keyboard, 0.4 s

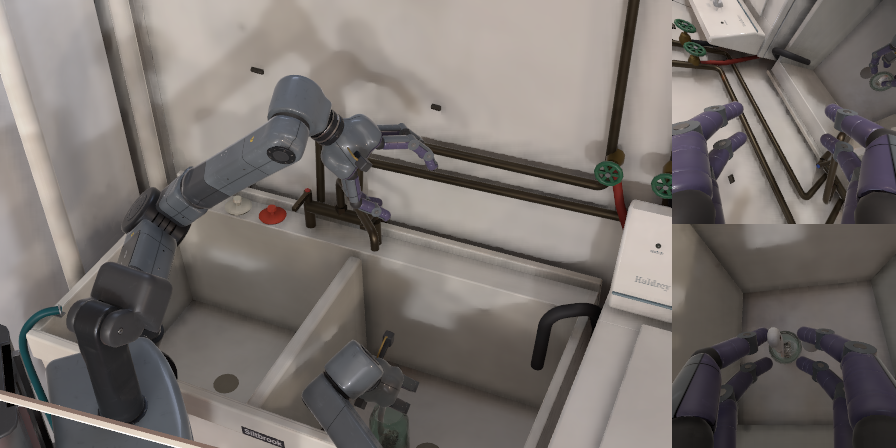R 8 1475 1291, 20 82 54, 88 8 -46, 33, tips 22 -27 176, 22 26 176, -22 26 176, -22 -26 176. L 53 1061 1412, 65 75 13, -70 66 -28, 103, tips 22 61 176, 22 -62 176, -22 -61 176, -22 61 176. Camera 1699, -4 63 77, 100 6 0

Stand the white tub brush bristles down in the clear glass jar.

R> a1 r46 s7
